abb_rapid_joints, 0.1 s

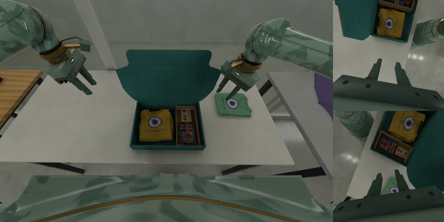R joints 80 53 -80 110 122 -104 -40, 424 -224 311, -2 15 -99, 79 61 7, 35. L joints 72 60 -64 108 129 -114 -8, 426 279 347, 0 -20 -98, -100 3 0, 37. Torso joints 467. Base. Head 0 57. Camera 100 0 690, 54 0 -84, 0 -100 0
T_ROB_R: MoveAbsJ [80.1,53.4,-79.9,109.6,122.0,-104.4,-40.2], vmax, fine, tool0;
T_ROB_R: g_MoveTo 35.2;
T_ROB_L: MoveAbsJ [72.3,60.5,-63.8,108.5,129.0,-114.0,-8.1], vmax, fine, tool0;
T_ROB_L: g_MoveTo 37.4;
Set_torso [466.6];
Set_base [0.0,0.0,0.0];
Set_head [0.0,57.3];

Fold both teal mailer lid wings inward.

T_ROB_R: MoveAbsJ [81.7,55.9,-79.8,108.8,123.9,-103.9,-35.5], vmax, fine, tool0;
T_ROB_L: MoveAbsJ [72.3,59.1,-63.1,105.9,129.3,-113.0,-9.0], vmax, fine, tool0;
Set_base [0.0,-0.1,0.0];
Set_head [0.0,57.2];
